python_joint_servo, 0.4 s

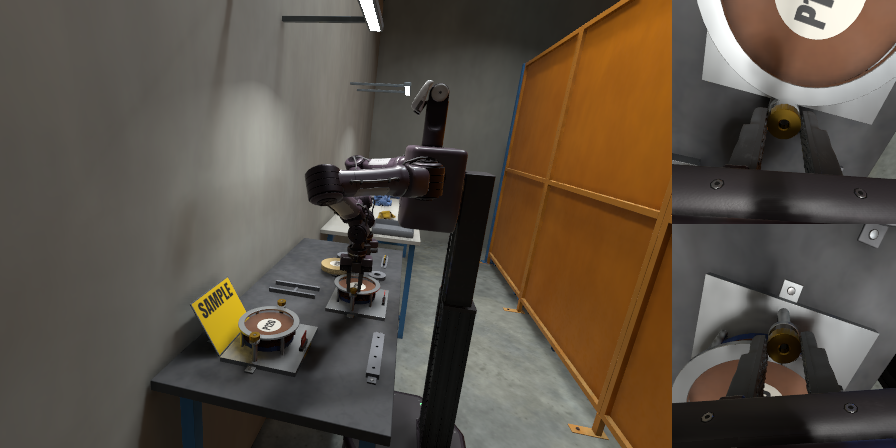R joints 86 24 -118 127 -68 -20 -104, 262 -79 102, 0 -1 -100, -91 -41 0, 27. L joints 88 34 -122 131 -65 -22 104, 263 122 102, 0 0 -100, -98 -19 0, 27. Torso joints 867. Base. Camera 134 1224 624, 18 -95 -25, -98 -20 7
right.servo_j([1.499, 0.416, -2.054, 2.221, -1.195, -0.356, -1.812])
right.gripper.move(0.027)
left.servo_j([1.535, 0.586, -2.121, 2.292, -1.141, -0.392, 1.817])
left.gripper.move(0.027)
torso.move(0.867)
base.move(0.000, 0.000, 0.000)

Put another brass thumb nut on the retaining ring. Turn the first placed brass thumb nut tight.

right.servo_j([1.438, 0.449, -1.999, 2.212, -1.242, -0.380, -0.952])
right.gripper.move(0.000)
left.servo_j([1.608, 0.536, -2.206, 2.292, -1.064, -0.369, 0.946])
left.gripper.move(0.000)
torso.move(0.869)
